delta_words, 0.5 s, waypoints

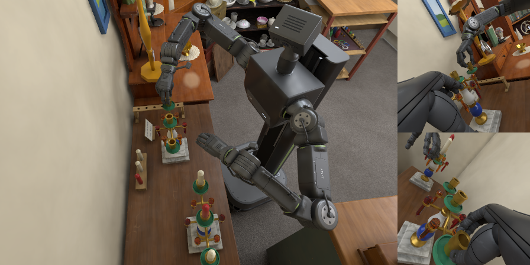R -134 694 668, -5 98 -19, -25 -20 -95, 24, tips 13 19 105, 21 56 105, 6 57 105, -9 36 47, -18 36 43. L 49 698 442, -16 88 46, 72 42 -56, 81, tips 13 10 103, 18 -89 104, 3 -90 105, -11 -90 102, -24 -88 86. Base. Camera 951, 0 81 58, 100 0 0

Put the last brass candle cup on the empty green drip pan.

R down 3 close 15t500513497i498495499m500494498r500500500l500500500 L right 0 tipaway 0i501500500m501500500r500531496l502519504 B500500500
